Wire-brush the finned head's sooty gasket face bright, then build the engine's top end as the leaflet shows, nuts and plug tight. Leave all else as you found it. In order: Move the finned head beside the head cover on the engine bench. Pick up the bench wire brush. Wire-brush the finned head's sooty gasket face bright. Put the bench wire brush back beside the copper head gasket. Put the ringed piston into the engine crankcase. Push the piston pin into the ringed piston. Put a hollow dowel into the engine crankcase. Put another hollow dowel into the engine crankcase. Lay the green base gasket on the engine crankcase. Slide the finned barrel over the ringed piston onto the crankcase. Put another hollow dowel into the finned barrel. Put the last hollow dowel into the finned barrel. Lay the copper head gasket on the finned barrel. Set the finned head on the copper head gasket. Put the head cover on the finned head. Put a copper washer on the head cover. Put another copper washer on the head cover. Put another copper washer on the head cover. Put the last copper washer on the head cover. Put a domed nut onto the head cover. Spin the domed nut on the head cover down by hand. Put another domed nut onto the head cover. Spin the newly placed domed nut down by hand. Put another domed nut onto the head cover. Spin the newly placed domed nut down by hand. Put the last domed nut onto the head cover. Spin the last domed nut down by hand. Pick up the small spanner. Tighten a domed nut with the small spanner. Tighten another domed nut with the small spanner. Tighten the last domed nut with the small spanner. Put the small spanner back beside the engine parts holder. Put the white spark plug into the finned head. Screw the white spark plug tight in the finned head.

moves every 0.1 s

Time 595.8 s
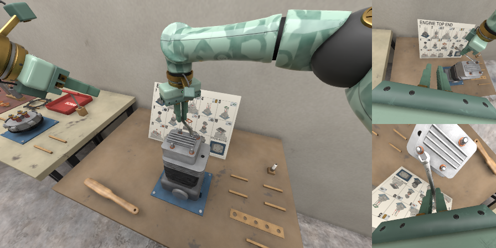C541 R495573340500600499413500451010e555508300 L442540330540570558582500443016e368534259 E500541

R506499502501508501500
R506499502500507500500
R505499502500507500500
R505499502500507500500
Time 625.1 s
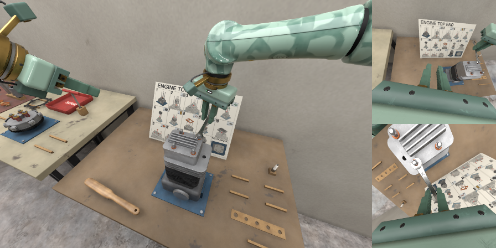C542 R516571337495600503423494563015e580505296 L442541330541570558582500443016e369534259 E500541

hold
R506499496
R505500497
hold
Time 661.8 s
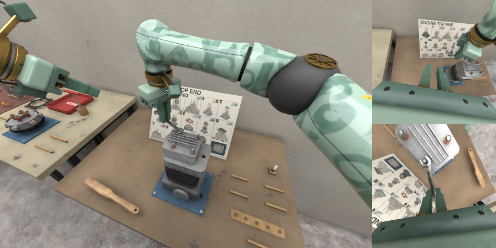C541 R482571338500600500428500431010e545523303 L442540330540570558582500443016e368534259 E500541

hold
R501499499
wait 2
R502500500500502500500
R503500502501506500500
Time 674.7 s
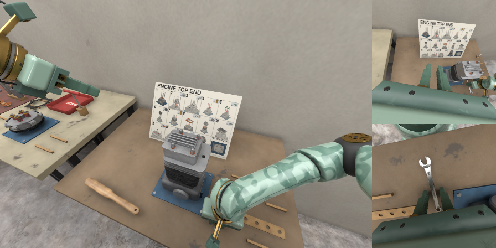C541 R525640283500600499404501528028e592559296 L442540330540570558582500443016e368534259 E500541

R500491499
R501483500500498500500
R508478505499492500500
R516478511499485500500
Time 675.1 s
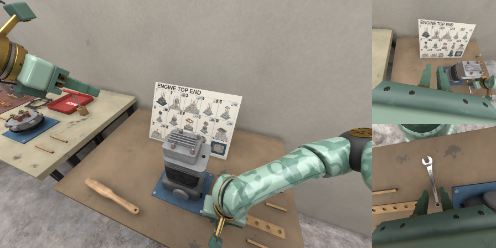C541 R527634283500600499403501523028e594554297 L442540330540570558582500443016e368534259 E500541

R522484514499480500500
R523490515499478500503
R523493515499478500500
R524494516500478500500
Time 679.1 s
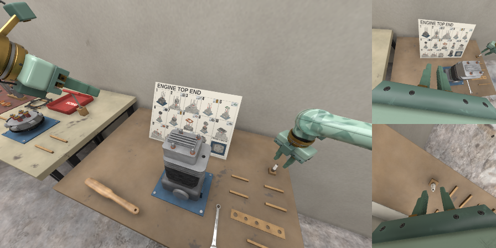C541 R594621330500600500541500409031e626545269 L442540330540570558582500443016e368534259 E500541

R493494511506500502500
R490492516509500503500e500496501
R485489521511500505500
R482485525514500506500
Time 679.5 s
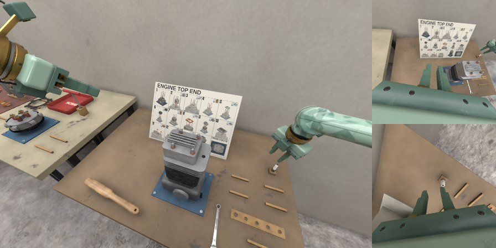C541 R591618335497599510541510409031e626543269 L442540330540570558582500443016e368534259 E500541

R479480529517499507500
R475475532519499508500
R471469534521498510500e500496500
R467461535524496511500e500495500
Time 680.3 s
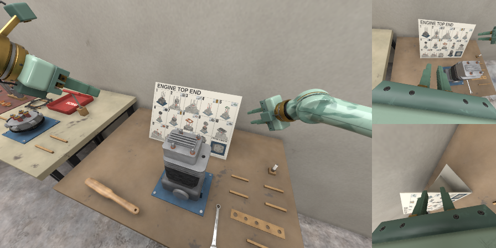C541 R566589364467570563534572439031e626542270 L442540330540570558582500443016e368534259 E500541

R465418518535490513500e500498500
R470419509534489511500e502498497
R474423500532489508500e501499498
R474425490531487507500e501499498
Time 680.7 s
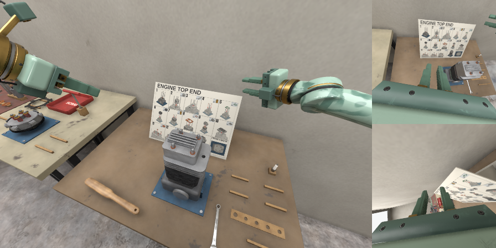C541 R550552370446522581525596490031e626541270 L442540330540570558582500443016e368534259 E500541

R472429479530484505500e502500497
R471436469529482502500e502500497
R471444461527480499500
R470454453525478496500e502500497
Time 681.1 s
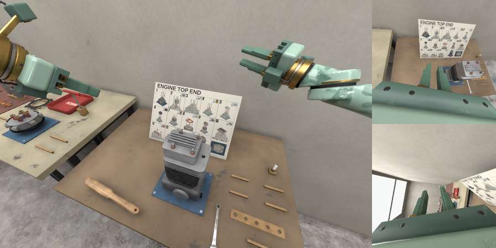C541 R538526359427489567517592535031e627539269 L442540330540570558582500443016e368534259 E500541

R471466448523477493500e502502497
R473480447521477489500e501502499
R477492448519478485500e501501499
R482503451516480482500e501500498
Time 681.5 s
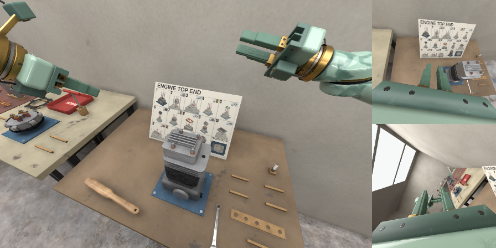C541 R527515337408485535513574566031e627539268 L442540330540570558582500443016e368534259 E500541

R487512456514483479500e501498498
R492520463512487476500e501498498
R498527472510491475500e501499498
R505529481508495474500e501499498
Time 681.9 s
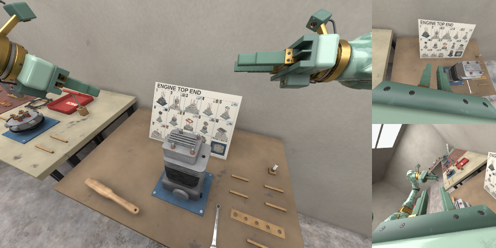C541 R524523322402511515519556581031e628539266 L442540330540570558582500443016e368534259 E500541

R511530489507499474500e501499498
R515528496506502474500e501499499
R519525502505505475500e501498499
R523521507505508477500e501499499
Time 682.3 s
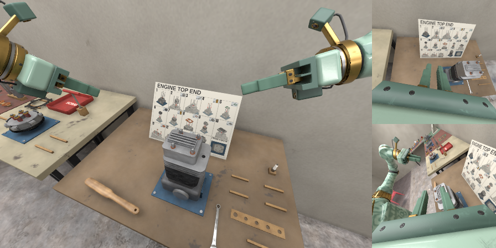C541 R530535319412544519538538584031e628538266 L442540330540570558582500443016e368534259 E500541

R525517510505511480500e501499498
R526514512504513482500e501498498
R526509513504513484500e501496498
R526504512504513486500e501499499
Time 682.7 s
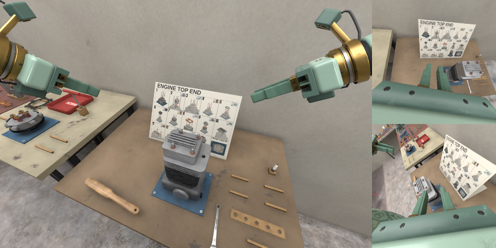C541 R540541324432564536559520578031e629538265 L442540330540570558582500443016e368534259 E500541

R525502511504514488500e500500500
R523500511504513491500e500499499
R520498509503512493500e500498499
R518497507503510494500e500500500
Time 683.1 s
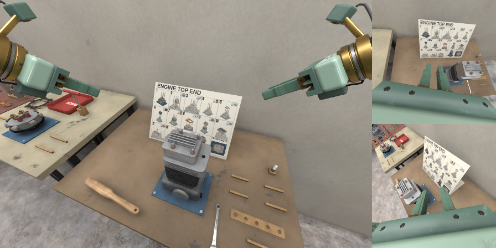C541 R550541329449570550575506566031e629538264 L442540330540570558582500443016e368534259 E500541

R514498506502509495500
R511498505502507497500
R507497503502504498500
R504498500501502499500
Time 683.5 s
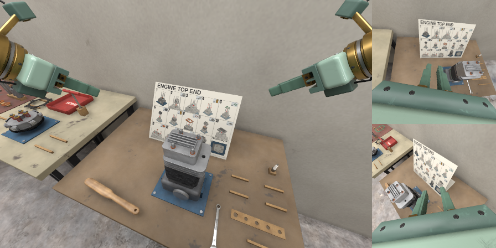C541 R555540331458571557581500559031e630537264 L442540330540570558582500443016e368534259 E500541

hold
hold
R507509500495502499500
R515520500490504497500
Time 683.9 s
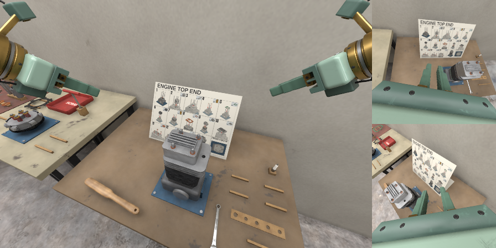C541 R556540331459571557581500558031e630537263 L442540330540570558582500443016e368534259 E500541

R522536500487506496500
R525549500486507496500
R526556499485507495500
R525556499485507495500
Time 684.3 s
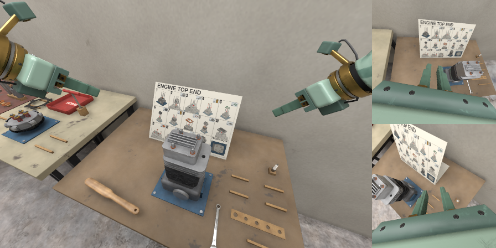C541 R565557331468583546586506550031e631540260 L442540330540570558582500443016e368534259 E500541

R525556499485507495500
R525556499485508494500
R526556499486508493500
R525555500487508493500
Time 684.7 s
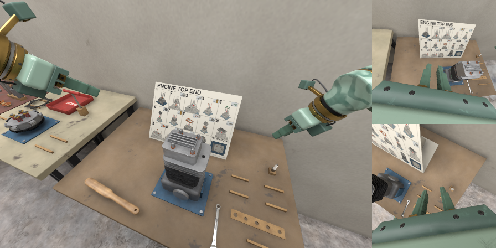C541 R577584331480594527592508537031e631545260 L442540330540570558582500443016e368534259 E500541

R525555499487508493500
R525554499487508493500
R522548499489508493500
R518540499491507494500
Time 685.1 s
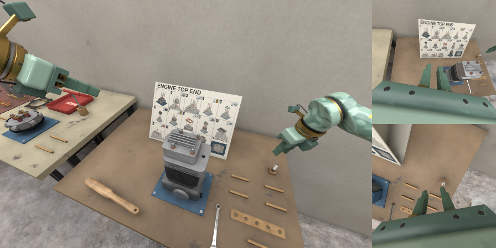C541 R587606330492599511597505525031e629550263 L442540330540570558582500443016e368534259 E500541

R515532499493505495500
R512525500494504496500
R509518499496503497500
R506512499497502498500
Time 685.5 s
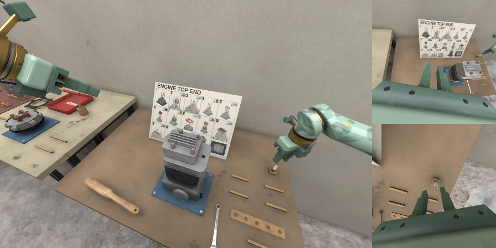C541 R592618330498600502598501519031e627553266 L442540330540570558582500443016e368534259 E500541

R504507500
R502504500499500499500
R501502500500500499500
hold
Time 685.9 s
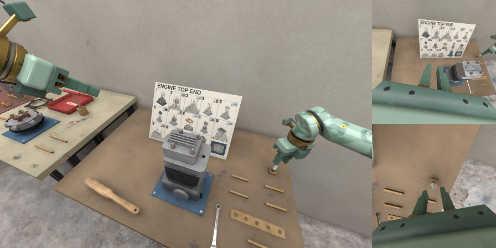C541 R594621330500600500598500518031e626554267 L442540330540570558582500443016e368534259 E500541

hold
hold
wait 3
R499506499
R499512500
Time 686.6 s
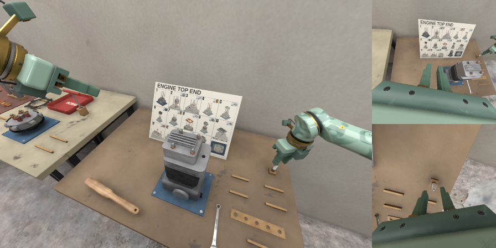C541 R593622330500600500598500518031e626555267 L442540330540570558582500443016e368534259 E500541

R499518500
R500519500
R500516499
R500511499
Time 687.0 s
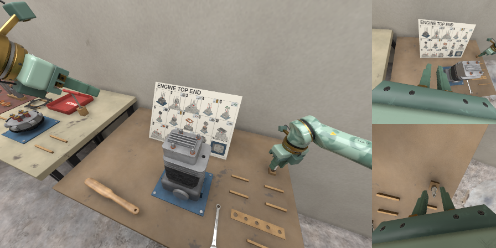C541 R593629330500600500598500518031e625558267 L442540330540570558582500443016e368534259 E500541

R500506500
R500504500
hold
hold
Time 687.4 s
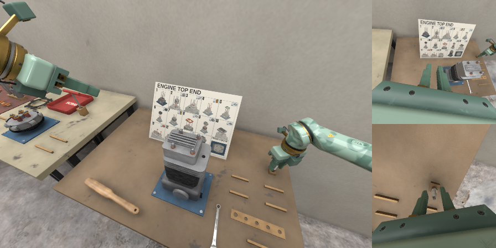C541 R593631330500600500598500518031e624559267 L442540330540570558582500443016e368534259 E500541

R500499500500501500469
hold
hold
hold
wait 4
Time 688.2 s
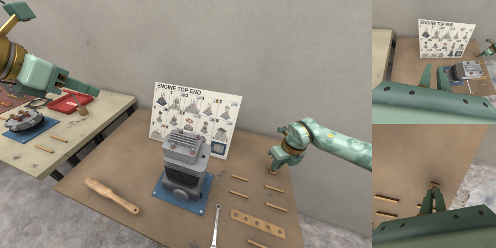C541 R593631330500600500598500517008e624559267 L442540330540570558582500443016e368534259 E500541

R500493499
R500485499
R499478499500499500500
R495473498500498500500
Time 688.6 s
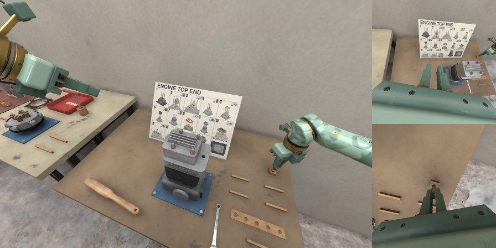C541 R593626330500600500598500518008e625557267 L442540330540570558582500443016e368534259 E500541

R481467495500493500500
R466463491500487500500
R455463488499482500500
R450465486499480500500
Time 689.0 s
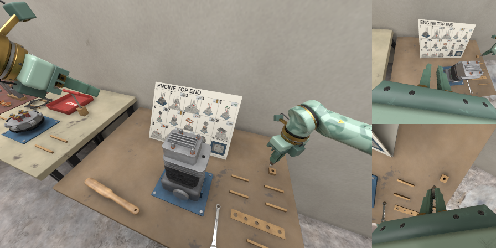C541 R581611327500600500594500534008e625552270 L442540330540570558582500443016e368534259 E500541

R448467484499480500500
R448467483500479500500
R448467482500478500500
R447467483499478500500
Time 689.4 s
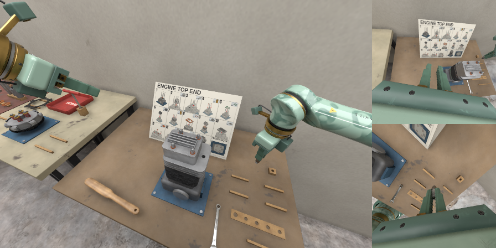C541 R560597320500600501580499561008e619547279 L442540330540570558582500443016e368534259 E500541

R447468485499479500500
R446469486499480500500
R445470488500481500500
R445471490500481500500
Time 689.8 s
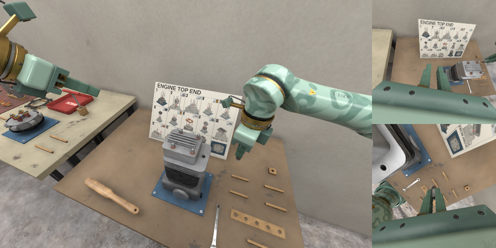C541 R537584314501600500559500581008e605540292 L442540330540570558582500443016e368534259 E500541

R450475492500483500500
R458480494500487501500
R467484496500490501500
R474487497500492501500
